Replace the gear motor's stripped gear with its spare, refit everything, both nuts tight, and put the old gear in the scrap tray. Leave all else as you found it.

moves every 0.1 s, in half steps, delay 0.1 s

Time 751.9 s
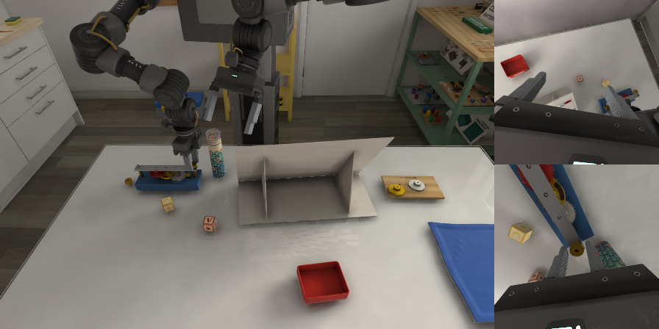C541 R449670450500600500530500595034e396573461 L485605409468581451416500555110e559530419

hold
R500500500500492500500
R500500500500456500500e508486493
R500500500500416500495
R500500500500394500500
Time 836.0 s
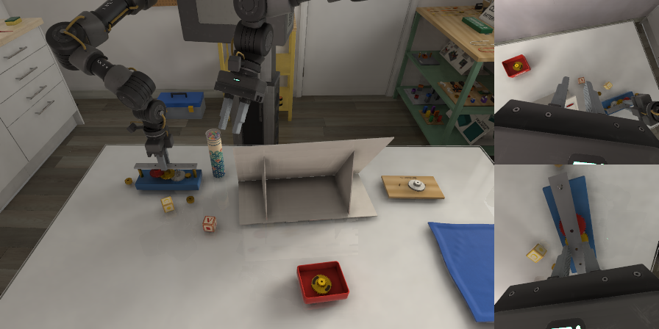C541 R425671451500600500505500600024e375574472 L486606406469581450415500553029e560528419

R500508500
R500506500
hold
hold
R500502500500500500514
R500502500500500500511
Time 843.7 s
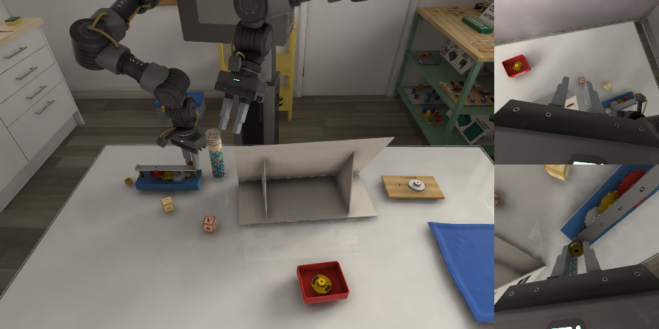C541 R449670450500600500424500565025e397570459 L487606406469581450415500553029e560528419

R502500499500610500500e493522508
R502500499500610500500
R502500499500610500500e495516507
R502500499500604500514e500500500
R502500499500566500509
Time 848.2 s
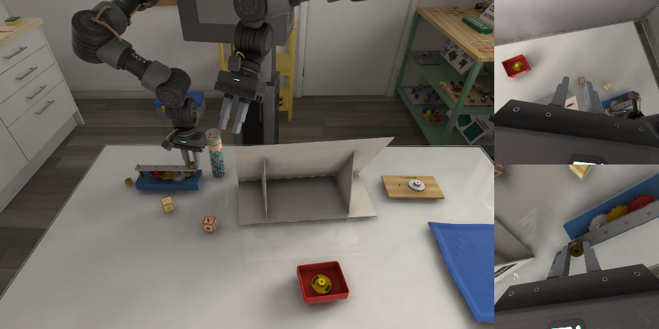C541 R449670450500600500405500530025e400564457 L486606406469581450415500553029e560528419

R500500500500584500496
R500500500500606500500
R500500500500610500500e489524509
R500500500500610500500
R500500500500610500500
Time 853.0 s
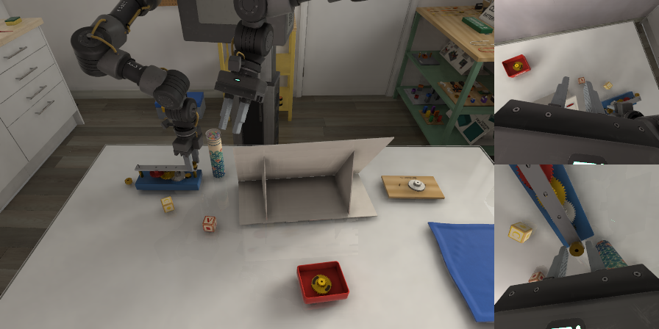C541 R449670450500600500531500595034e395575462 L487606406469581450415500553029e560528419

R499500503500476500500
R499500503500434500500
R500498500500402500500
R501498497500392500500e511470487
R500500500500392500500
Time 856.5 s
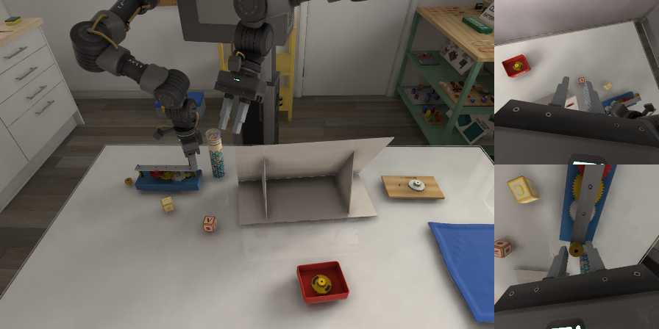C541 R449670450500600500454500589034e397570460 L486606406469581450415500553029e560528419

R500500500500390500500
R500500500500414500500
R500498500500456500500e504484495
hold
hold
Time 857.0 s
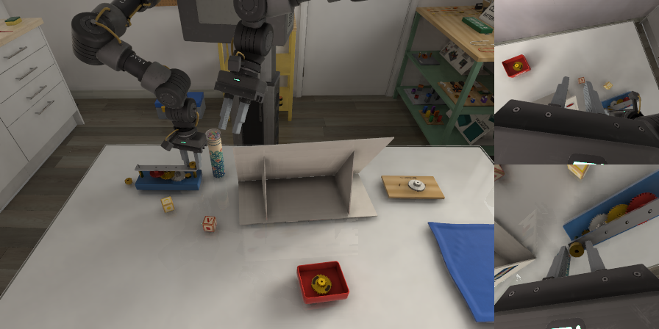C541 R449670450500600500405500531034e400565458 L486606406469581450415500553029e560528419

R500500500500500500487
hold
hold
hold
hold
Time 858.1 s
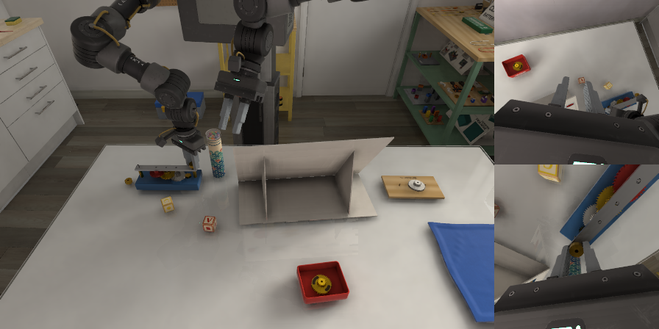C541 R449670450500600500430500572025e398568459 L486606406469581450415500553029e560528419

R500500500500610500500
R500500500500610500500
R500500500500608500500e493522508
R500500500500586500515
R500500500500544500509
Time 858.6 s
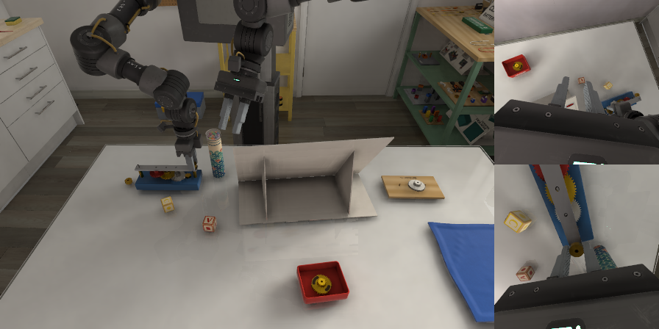C541 R449670450500600500519500598025e396574461 L486606406469581450415500553029e560528419

hold
R501500502500502500500
hold
hold
R500500500500476500500
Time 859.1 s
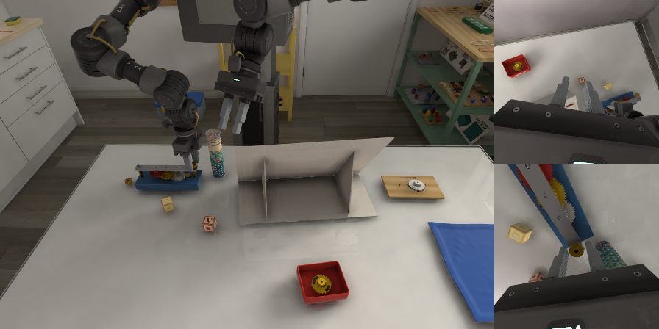C541 R449670450500600500531500595034e395575462 L486606406469581450415500553029e560528419

R500500500500434500500
R500500500500402500500
R500498500500390500500e510474490
R498500501500390500500
R500500500500390500500e512470489
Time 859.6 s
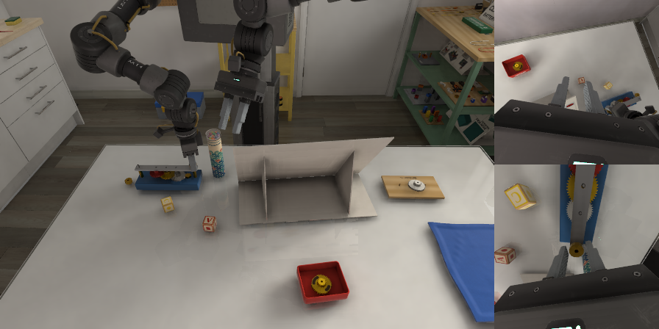C541 R449670450500600500464500593034e397572460 L486606406469581450415500553029e560528419

R500500500500388500500
R500498500499388498500
R500498500500414500500
R500498500500456500500
hold
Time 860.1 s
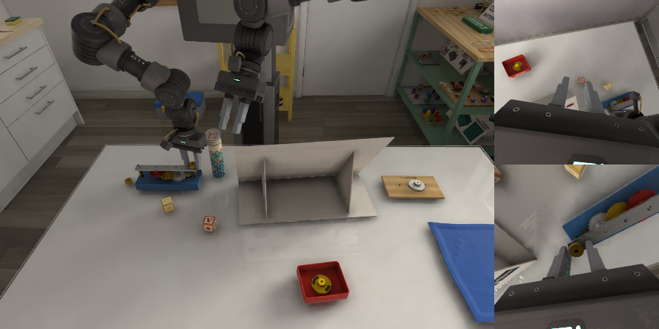C541 R449670450500600500405500532034e399566458 L486606406469581450415500553029e560528419

hold
hold
R500500500500500500487
hold
hold
hold
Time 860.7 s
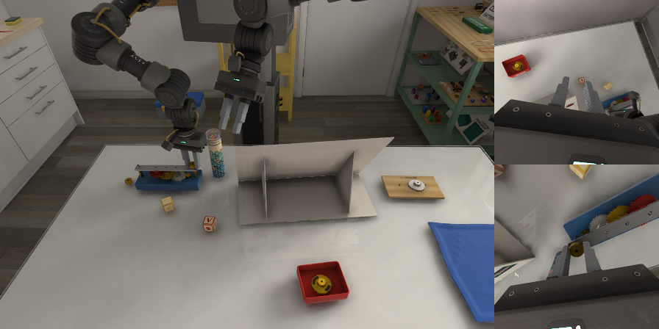C541 R449670450500600500405500530025e400565458 L486606406469581450415500553029e560528419

R500500500500524500500e498502501
R500500500500566500495
R500500500500598500500
R500500500500610500500e489524509
R500500500500610500500
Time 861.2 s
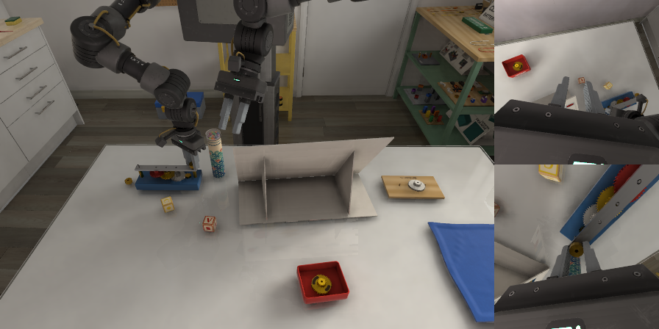C541 R449670450500600500430500571025e398568459 L486606406469581450415500553029e560528419

R500500500500610500500
R500500500500610500500
R500500500500612500500e494524510
R500500500500586500514
R500500500500544500509
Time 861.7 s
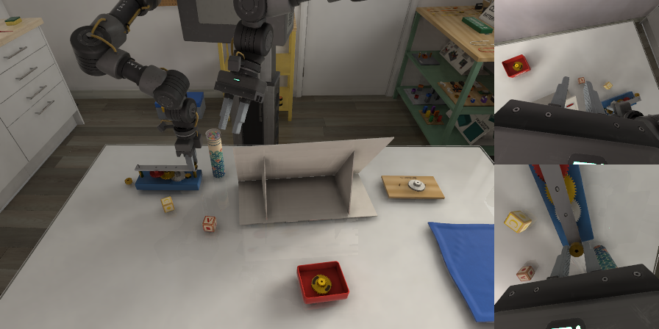C541 R449670450500600500520500598025e396574461 L486606406469581450415500553029e560528419

hold
hold
R501500502500500500500
hold
R501500502500476500500
R500500500500434500500
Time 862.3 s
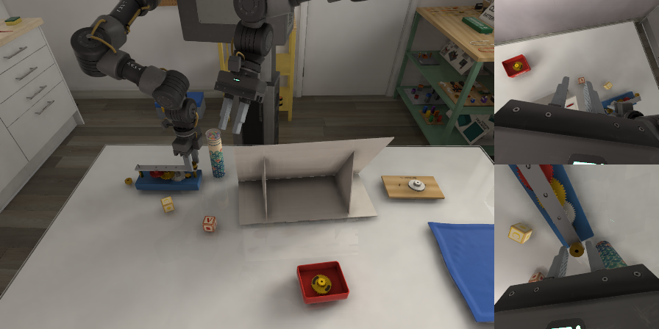C541 R449670450500600500531500595034e395575462 L486606406469581450415500553029e560528419

R500500500500402500500
R500500500500392500500e509472488
R500500500500390500500
R500500500500390500500
R500498500500390500500
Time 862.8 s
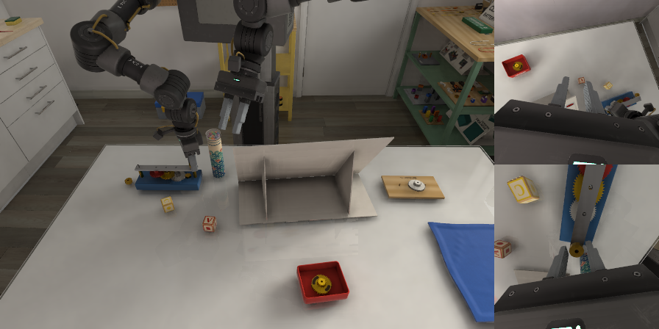C541 R449670450500600500454500589034e397570460 L486606406469581450415500553029e560528419

R500498500500388500500e516470488
R498500501500414500500
R500500500500456500500
hold
hold
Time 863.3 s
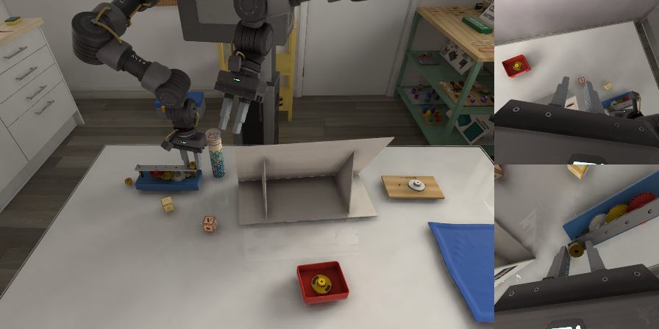C541 R449670450500600500405500531034e400565458 L487606406469581450415500553029e560528419

R498500501499500498487
hold
R500500500500500500500
hold
R500500500500524500500
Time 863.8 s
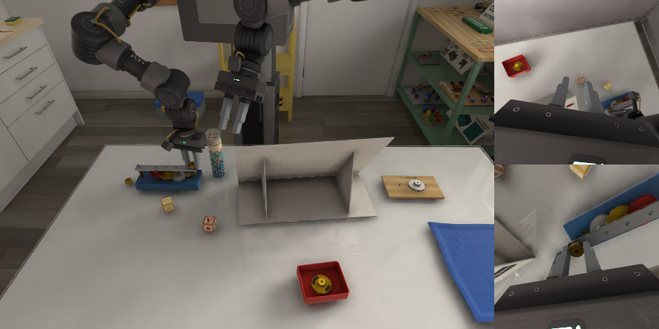C541 R449670450500600500405500530025e400565458 L486606406469581450415500553029e560528419

R500500500500566500495
R500500500500598500500
R500500500500608500500e491522508
R500500500500610500500
R500500500500610500500
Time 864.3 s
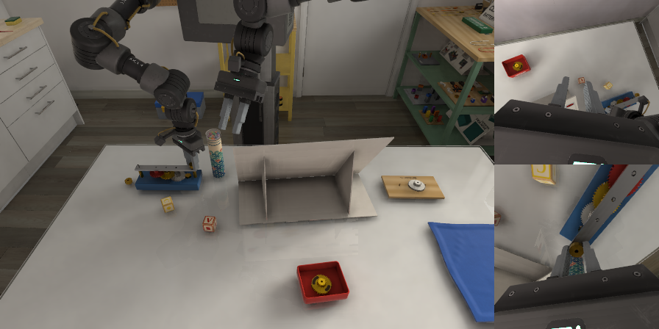C541 R449670450500600500437500578025e398569459 L486606406469581450415500553029e560528419

R500500500500610500500
R500500500500610500500e494524510
R500500500500588500514
R500500500500546500509
hold
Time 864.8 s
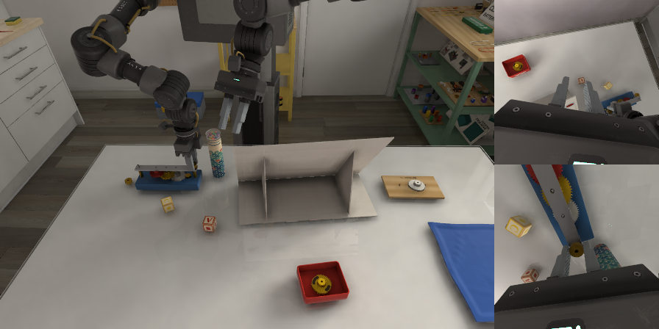C541 R449670450500600500525500597025e396575462 L486606406469581450415500553029e560528419

R501500502
R501500502500476500500
R501500502500436500500
R500500500500402500500e507474489
R500500500500390500500
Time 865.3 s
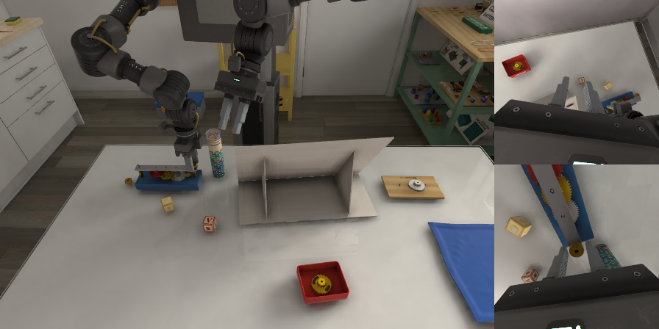C541 R449670450500600500511500599034e396575461 L486606406469581450415500553029e560528419

R500498500500390500500
R501498502500390500500
R500500500500390500500e510472490
R500500500500390500500
R500498500500412500500
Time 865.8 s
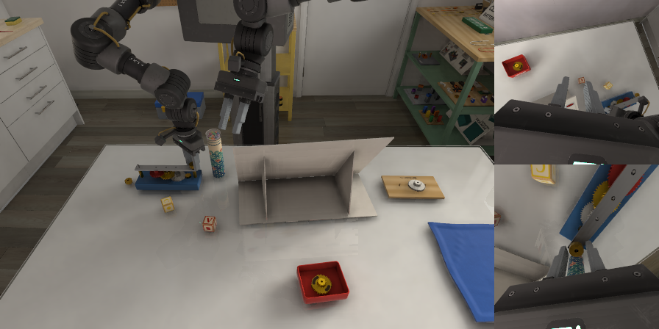C541 R449670450500600500424500565034e398568459 L486606406469581450415500553029e560528419

R500498500500454500500
hold
hold
R498500501500502500487
hold
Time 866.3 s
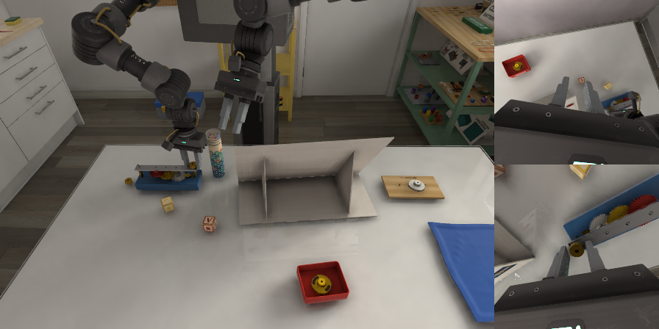C541 R449670450500600500405500530034e400565458 L486606406469581450415500553029e560528419

hold
hold
R500500500
hold
R500500500500524500495
R500500500500564500500
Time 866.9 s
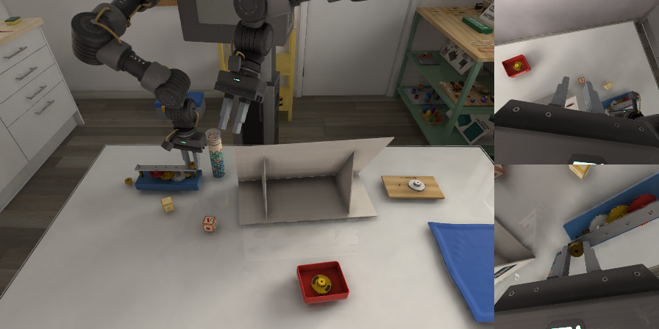C541 R449670450500600500405500531025e400565458 L486606406469581450415500553029e560528419

R500500500500596500500e491520508
R500500500500610500500
R500500500500610500500
R500500500500612500500
R500500500500610500500e492522509
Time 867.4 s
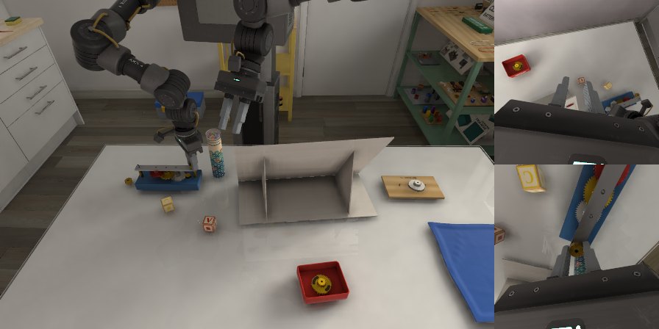C541 R449670450500600500454500589025e397571460 L486606406469581450415500553029e560528419

R500500500500610500500
R500500500500586500514
R500500500500544500509
hold
hold
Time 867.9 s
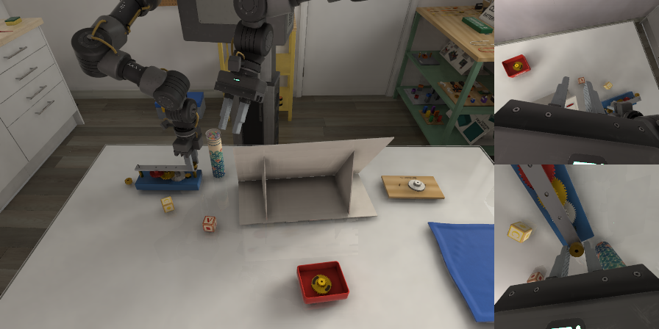C541 R449670450500600500530500595035e396576462 L486606406469581450415500553029e560528419

R501500502500476500500
R501500502500434500500
R500500500500404500500e506474490
R498500501500392500500
R500498500500390500500
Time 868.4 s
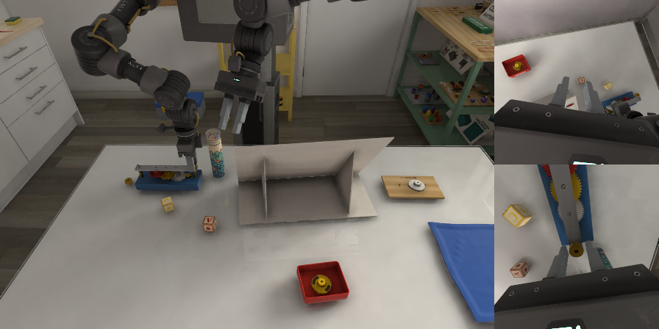C541 R449671450500600500492500600034e396574461 L486606406469581450415500553029e560528419

R501500502500390500500
R500500500500390500500e512472489
R500500500500390500500
R500498500500414500500
R500498500502456499500
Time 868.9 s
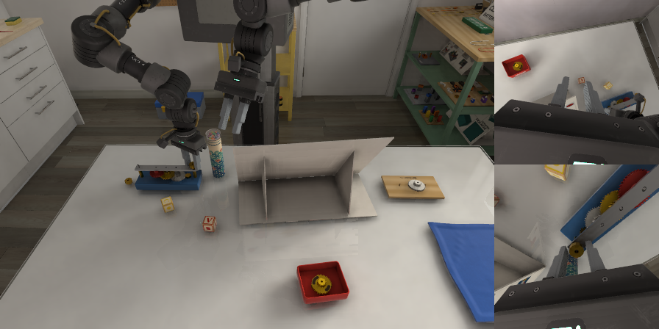C541 R449671450500600500412500548034e399567458 L486606406469581450415500553029e560528419

R500500500
hold
hold
R500498500
R500496500500500500487
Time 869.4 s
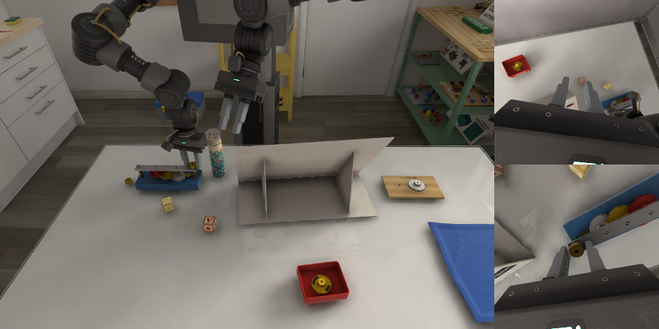C541 R449671450500600500405500531034e400566458 L486606406469581450415500553029e560528419

hold
hold
hold
R500500500500508500500
R500500500500544500495
R500500500500584500500e494516506
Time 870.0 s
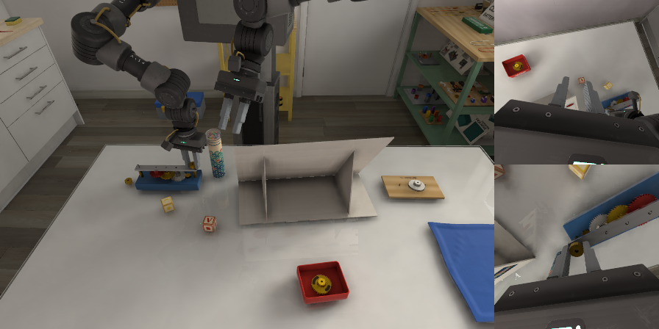C541 R449670450500600500405500532025e399565458 L486606406469581450415500553029e560528419

R500500500500604500500
R500500500500610500500
R500500500500610500500
R500500500500610500500e492524509
R501500502500610500500
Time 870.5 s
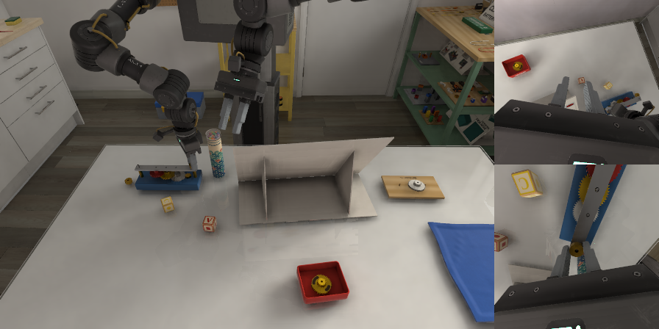C541 R449670450500600500463500593025e397571460 L486606406469581450415500553029e560528419

R501500502500604500515
R500500500500566500509
R500500500500526500500
R501500502
R501500502500492500500
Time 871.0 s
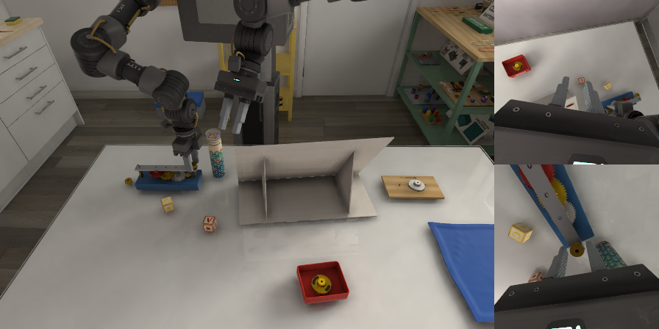C541 R449670450500600500531500595034e395576462 L486606406469581450415500553029e560528419

R501500502500454500500
R500500500500416500500e507474489
R500500500500394500500
R500498500500392500500
R501500502500390500500
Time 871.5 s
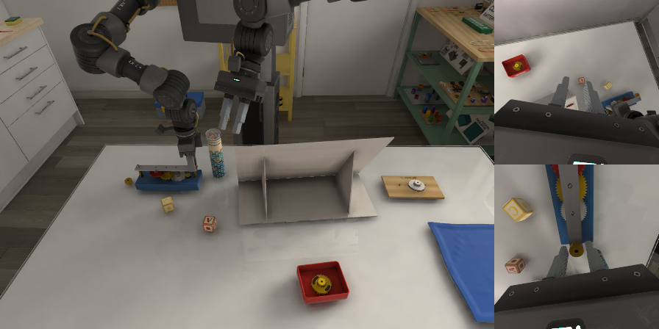C541 R449670450500600500482500598034e397572460 L486606406469581450415500553029e560528419

R500500500500390500500
R500500500500388500500e510470490
R499498498500398500500
R500498500500432500500
hold
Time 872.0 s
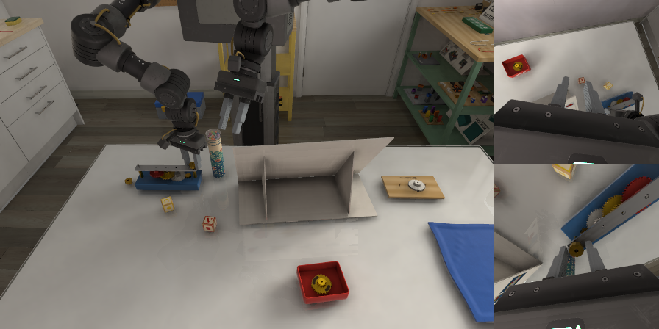C541 R449670450500600500409500541034e400566458 L486606406469581450415500553029e560528419

hold
R498500501500500500488
hold
hold
hold
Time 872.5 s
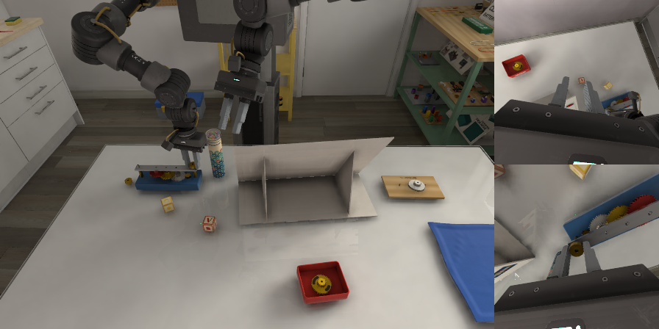C541 R449670450500600500405500530025e400565458 L486606406469581450415500553029e560528419

R500500500500508500500
R500500500500544500496
R500500500500584500500
R500500500500606500500e489524509
R500500500500610500500
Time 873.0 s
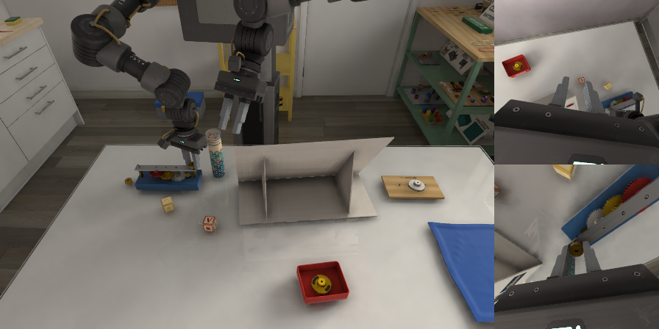C541 R449670450500600500418500557025e399567458 L487606406469581450415500553029e560528419

R500500500500610500500
R500500500500610500500
R501502502500610500500e492522509
R500502500500604500514
R500502500500568500509
